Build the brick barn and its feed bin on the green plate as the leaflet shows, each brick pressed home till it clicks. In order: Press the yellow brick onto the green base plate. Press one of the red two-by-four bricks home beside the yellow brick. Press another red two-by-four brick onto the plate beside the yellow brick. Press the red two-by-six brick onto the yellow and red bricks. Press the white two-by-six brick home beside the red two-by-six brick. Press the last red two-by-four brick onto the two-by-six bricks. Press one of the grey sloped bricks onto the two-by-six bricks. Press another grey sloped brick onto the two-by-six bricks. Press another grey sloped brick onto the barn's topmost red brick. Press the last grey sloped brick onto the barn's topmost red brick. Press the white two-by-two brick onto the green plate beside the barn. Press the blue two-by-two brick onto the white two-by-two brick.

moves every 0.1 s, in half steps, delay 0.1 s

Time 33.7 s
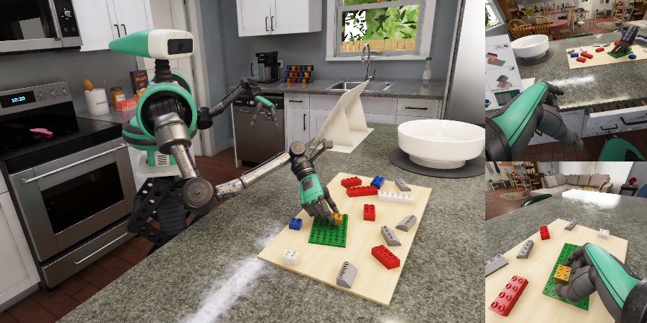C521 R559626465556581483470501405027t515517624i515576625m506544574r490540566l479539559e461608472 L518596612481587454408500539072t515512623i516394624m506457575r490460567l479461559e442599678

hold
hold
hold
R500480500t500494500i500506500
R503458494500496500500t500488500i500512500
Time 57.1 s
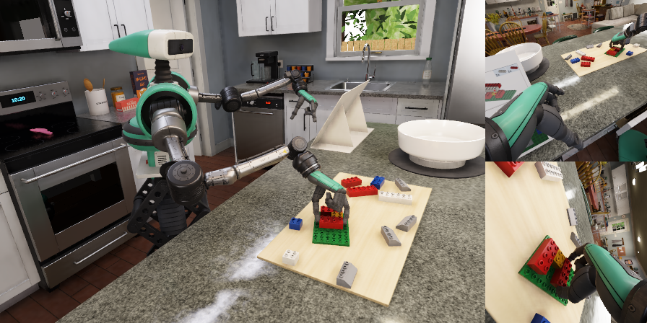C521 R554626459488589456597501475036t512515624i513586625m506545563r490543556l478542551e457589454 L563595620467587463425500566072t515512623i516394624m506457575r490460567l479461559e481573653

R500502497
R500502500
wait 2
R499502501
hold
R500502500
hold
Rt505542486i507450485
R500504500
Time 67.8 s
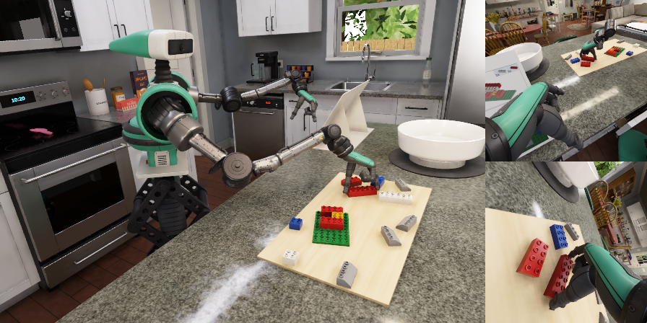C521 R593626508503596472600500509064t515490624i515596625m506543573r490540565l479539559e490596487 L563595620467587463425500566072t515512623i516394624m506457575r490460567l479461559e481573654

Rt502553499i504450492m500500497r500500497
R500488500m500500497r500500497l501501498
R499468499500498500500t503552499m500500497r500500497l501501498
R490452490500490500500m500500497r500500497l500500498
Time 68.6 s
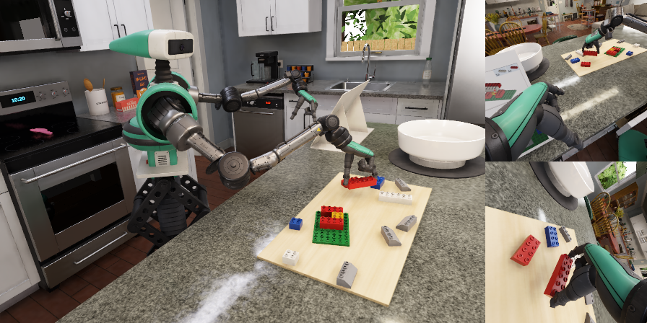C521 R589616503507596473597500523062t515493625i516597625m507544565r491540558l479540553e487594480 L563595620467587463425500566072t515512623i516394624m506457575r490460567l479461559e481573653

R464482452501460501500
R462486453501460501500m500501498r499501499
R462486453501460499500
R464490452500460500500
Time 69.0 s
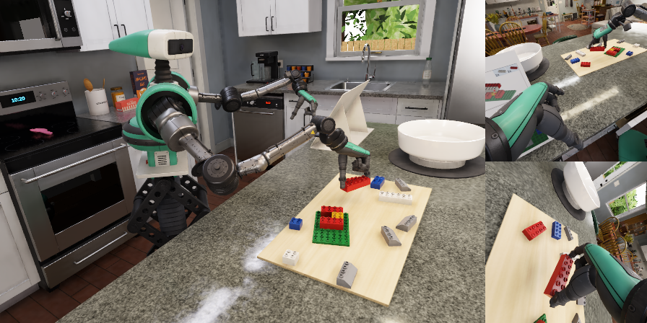C521 R581612493514596476586500550063t516493625i514597624m507545563r490541557l479541551e478590467 L563595620467587463425500566072t515512623i516394624m506457575r490460567l479461559e481573653

R464494452501460501500t502550499r500502499l500501500
R464496452501462501500
R464496452500462500500
R464500452500460500500
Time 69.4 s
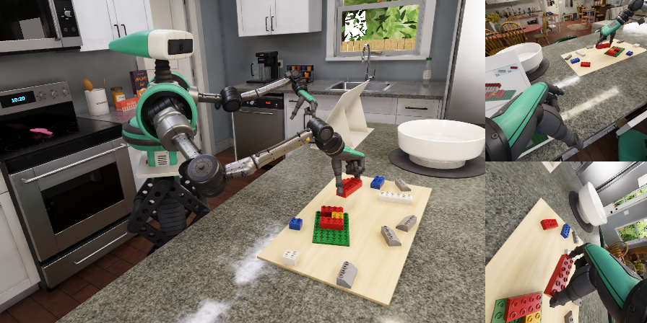C521 R574611483521596481568500573063t516493625i514597624m507545562r490543556l478542551e470587459 L563595620467587463425500566072t515512623i516394624m506457575r490460567l479461559e481573653

R464504452501460501500
R464506452500462503500
R466508452499464501500
R470510459500466500500
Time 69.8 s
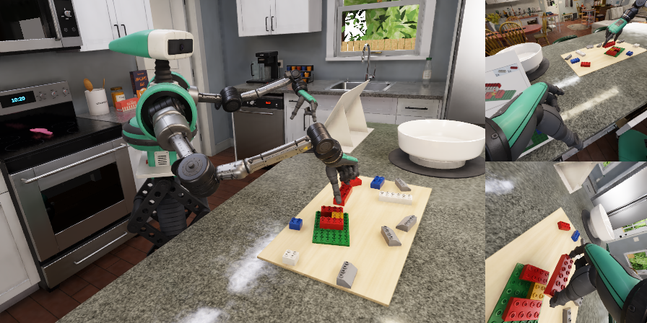C521 R566612472525596488545500589063t516493625i514597624m507545562r490543556l478542551e466585456 L563595620467587463425500566072t515512623i516394624m506457575r490460567l479461559e481573653

R474514466500472500500
R481518477499480501500
R489522488t501549499i505447492
R497518497
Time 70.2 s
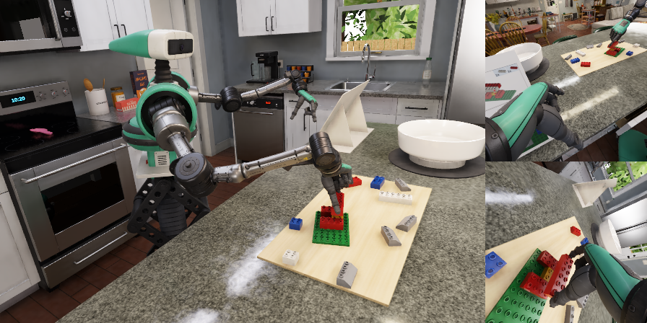C521 R561615465527596493525500597063t516493625i514597624m507545562r490543556l478542551e465584455 L563595620467587463425500566072t515512623i516394624m506457575r490460567l479461559e481573653

hold
hold
hold
hold
R500500500
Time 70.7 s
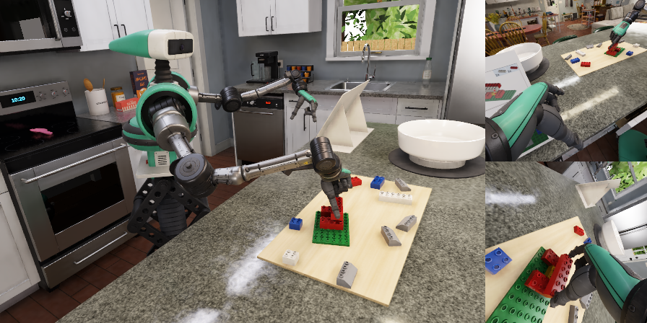C521 R561618465527596493525500597063t515493625i516597625m507545562r490543556l478542551e465585455 L563595620467587463425500566072t515512623i516394624m506457575r490460567l479461559e481573653

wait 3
R503506503499500499500
R504514504497500500500
R503514503
R501508501
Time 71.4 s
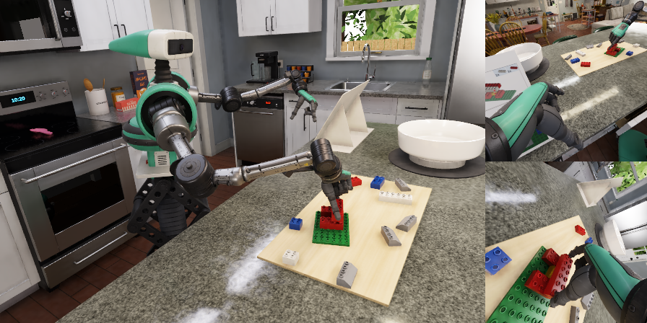C521 R561620465527596492524501597063t515493625i516597625m507545562r490543556l478542551e465585456 L563595620467587463425500566072t515512623i516394624m506457575r490460567l479461559e481573653

R500506500
R499504499
R499504499
hold
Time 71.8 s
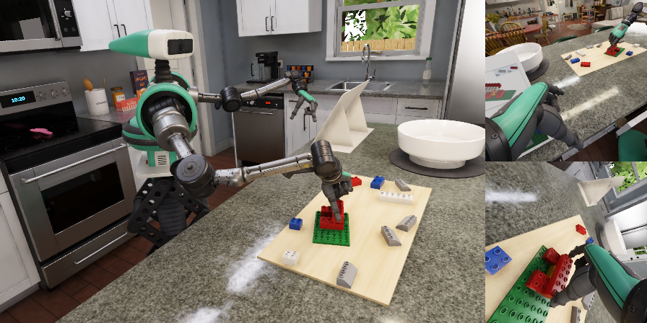C521 R561620465527596492525501597063t515493625i516597625m507545562r490543556l478542551e465586456 L562595620467587463425500566072t515512623i516394624m506457575r490460567l479461559e481573653

R500504500500500500500
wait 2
R500512500
R500520500t504549499
R500528500499498501500
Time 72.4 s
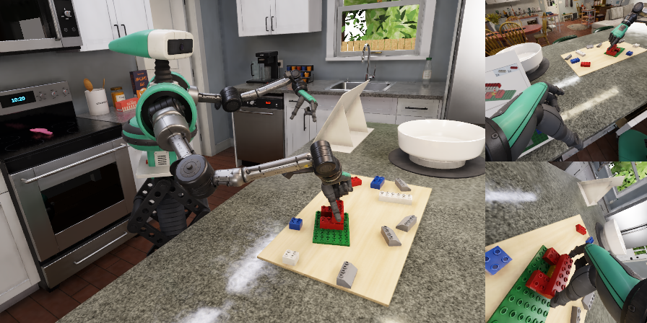C521 R561621465527596492525501597063t514493624i515597624m507545562r490543556l478542551e465586456 L562595620467587463425500566072t515512623i516394624m506457575r490460567l479461559e481573653

R503536500496498504500
R501540501494500505500t503551499i504448493
R499542501494500505500
R499540499498500504500
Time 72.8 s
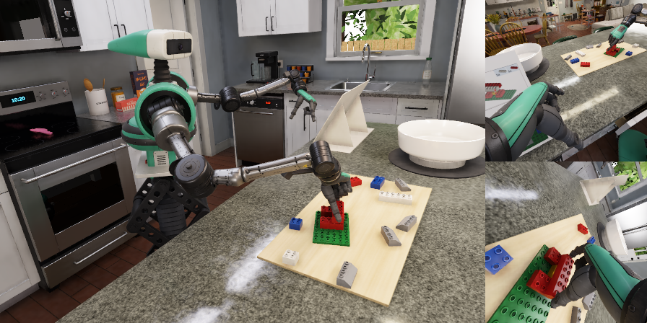C521 R561622466528595489525504597063t512493624i513597624m507545562r490543556l478542551e465586456 L562594620467587463425500566072t515512623i516394624m506457575r490460567l479461559e481573653

R503538497506500503500
R507538496511500500500
R510536493514500501500
hold
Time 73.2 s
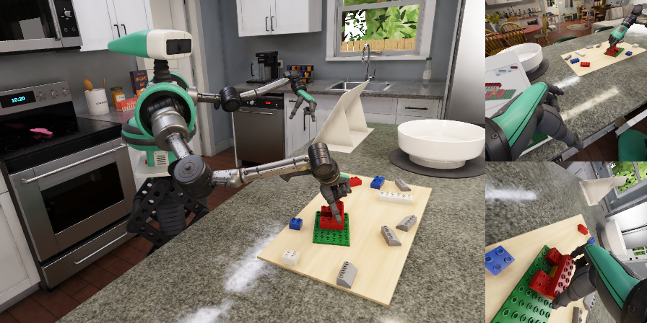C521 R561622466529595491525501597064t511492624i512597624m507545562r490543556l478542551e464587456 L562594620467587463425500566072t515512623i516394624m506457575r490460567l479461559e481573653

hold
R509536497498498504500
R506534500494498505500
R504524499
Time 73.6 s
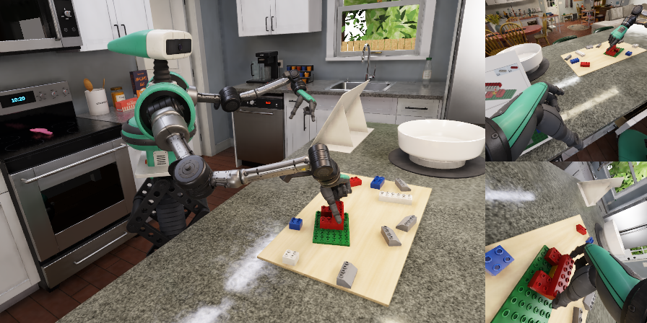C521 R561622465529595492525501597063t511492624i512597624m507545562r490543556l478542551e465587456 L561594620467587463425500566072t515512623i516394624m506457575r490460567l479461559e481573653

R504514499504500504500
R504506499
R504500499
R503500500
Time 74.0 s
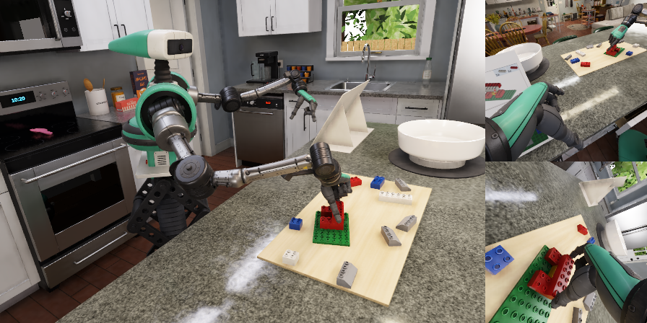C521 R561622465527596491524502597063t512493624i512597624m507545562r490543556l478542551e465586456 L562595620467587463425500566072t515512623i516394624m506457575r490460567l479461559e481573653

hold
R500500500
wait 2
Rt501525503i503473501
Rt499500500i500500501
R500498500t500499500i500501500
Rt500499500i500501500
Rt500499500i500501500
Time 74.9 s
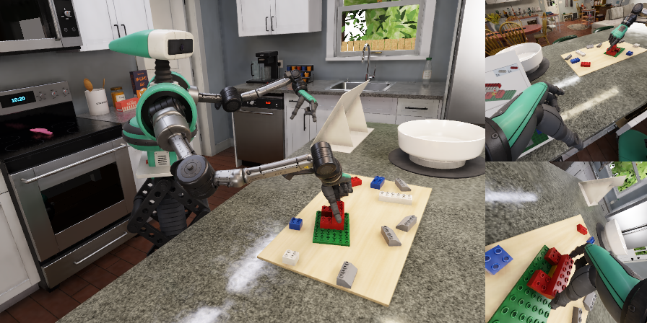C521 R561622465527596492524502597067t513491624i513600624m507545562r490543556l478542551e465586456 L563595620467587463425500566072t515512623i516394624m506457575r490460567l479461559e481573654

Rt500499500i499502500
Rt501498499i501509498m500499504r500498504l501498502
R500500500i502507499m500499506r500499503l500499503
Rt502499500i503503500m500500507r500498507l501498505
Rm500500506r500500504l500499504
Ri501498501m500500506r500500504
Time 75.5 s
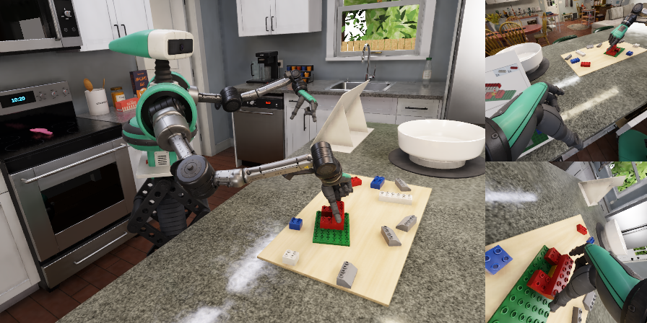C521 R562622465527596492524502597073t514488623i514608623m507544568r490542560l478540554e465586456 L563595620467587463425500566072t515512623i516394624m506457575r490460567l479461559e481573653

Rr500500502l500500502
Rr500500502
Ri500499500l500500502
Rr500500502
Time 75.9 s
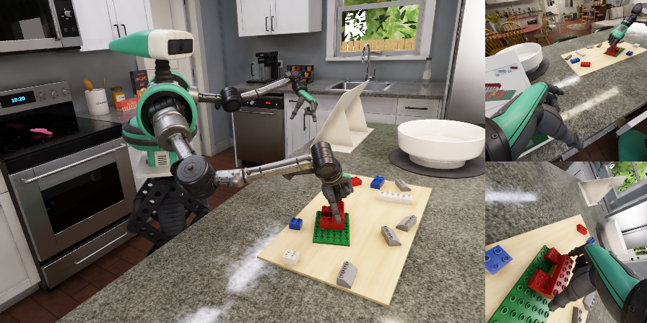C521 R562622465527596492524502597072t515488623i515606624m507544574r490541564l478540558e465586456 L563595620467587463425500566072t515512623i516394624m506457575r490460567l479461559e481573653

Rr500499501
R500492500r500499501l501500501
R500480500501500499500
R499472501
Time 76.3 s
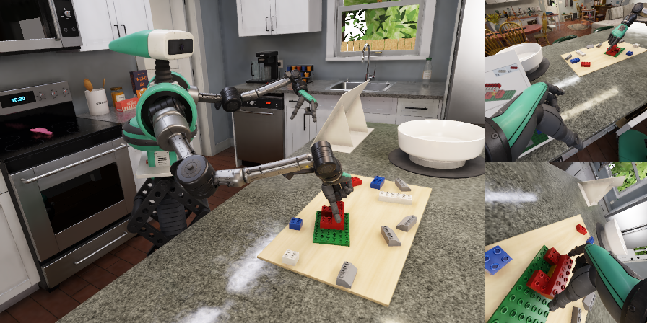C521 R562621465527596492524502597071t515488623i515605623m507544574r490541565l478539559e465586456 L563595620467587463425500566072t515512623i516394624m506457575r490460567l479461559e481573653

R497474500503500500500
R499482499
hold
hold
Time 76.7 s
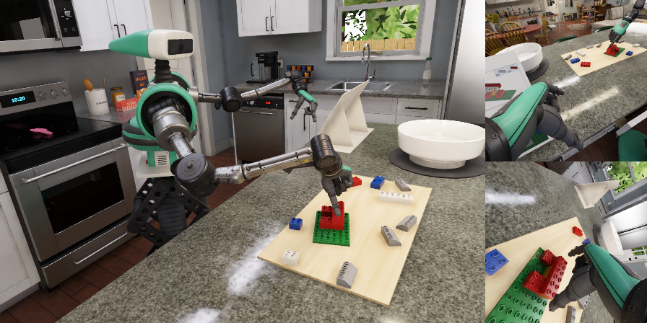C521 R561616465527596493524500597071t515488623i515605623m507544574r490540566l479539560e466585456 L563595620467587463425500566072t515512623i516394624m506457575r490460567l479461559e481573653

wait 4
Rt500502501i500492502
Rt500507501i500486502
Rt500512501i500483501
Rt500513501i500487500
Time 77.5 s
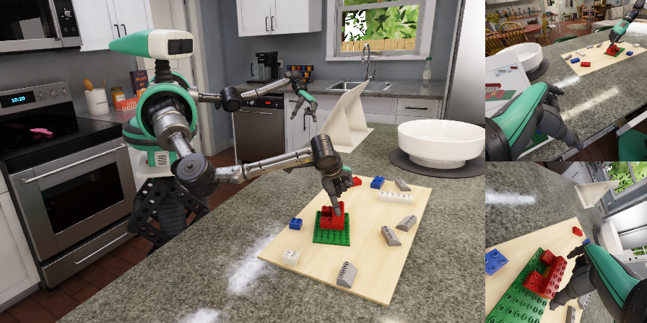C521 R561616465527596493524500597063t515491624i515595625m507544574r490540566l479539560e466584456 L563595620467587463425500566072t515512623i516394624m506457575r490460567l479461559e481573653

Ri500488500
Ri500494500
Rt500503498i500495500
Rt500508499i500497500
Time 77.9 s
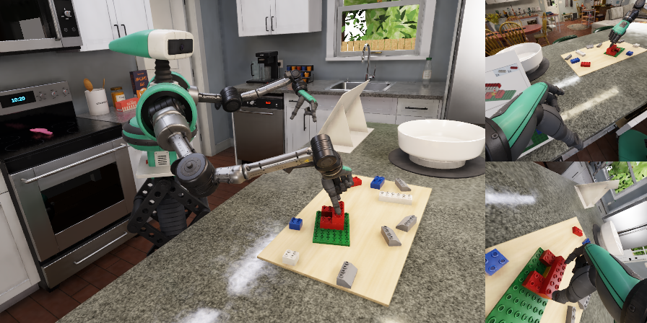C521 R561616465527596493524500597044t515503625i515582625m507544574r490540566l479539560e466584456 L563595620467587463425500566072t515512623i516394624m506457575r490460567l479461559e481573653

Rt500510500
Rt500503500i500494500
Rt500515499i501482497m500500498r500500498l500500498
Rt500502500i500501500m500500501r500500501l500499500
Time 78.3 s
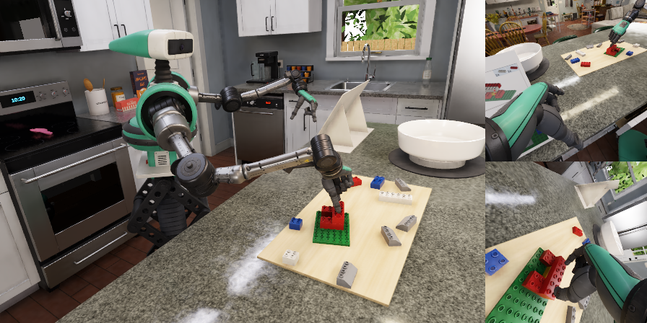C521 R561616465527596493524500597034t515511625i515576625m507544574r490540566l479539560e466584456 L563595620467587463425500566072t515512623i516394624m506457575r490460567l479461559e481573653

Rt500502500m500500501r500500501
Rl500500501
hold
R500500500
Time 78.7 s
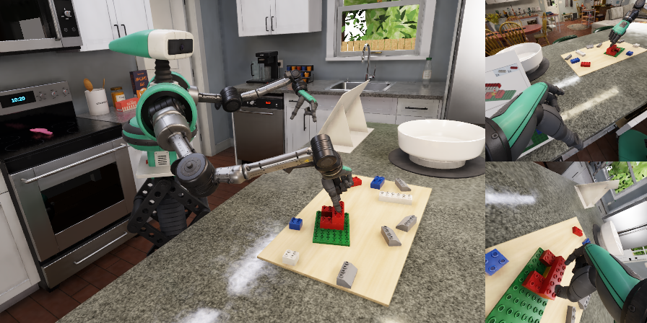C521 R561616465527596493524500597031t515515624i515579625m507544574r490540566l479539560e466584456 L563595620467587463425500566072t515512623i516394624m506457575r490460567l479461559e481573653

hold
hold
R500500500
hold
R499502501
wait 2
R500502500
R500506500
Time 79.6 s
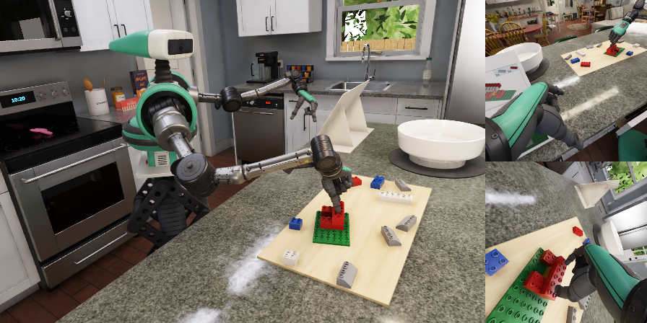C521 R561617465527596493524500597031t515515624i515579625m507544574r490540566l479539560e465585456 L563595620467587463425500566072t515512623i516394624m506457575r490460567l479461559e481573653

R500506500
hold
R500506500
R500512500
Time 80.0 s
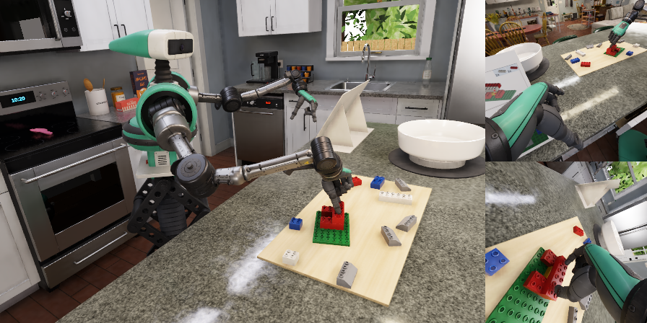C521 R561618465527596493524500597031t515515624i515579625m507544574r490540566l479539560e466585456 L563595620467587463425500566072t515512623i516394624m506457575r490460567l479461559e481573653

R501514499
R501518499
R503520497
R503520497
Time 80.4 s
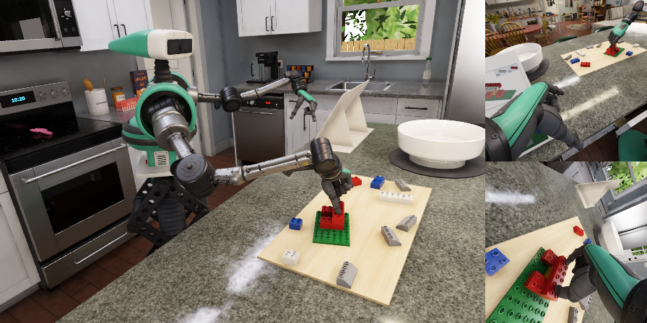C521 R561618466528596493524500597031t515515624i515579625m507544574r490540566l479539560e466585456 L562594620467587463425500566072t515512623i516394624m506457575r490460567l479461559e481573653

Rt501500500
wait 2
R501526499503500500500
R500532497507500499500
R500536497511500500500i500501501
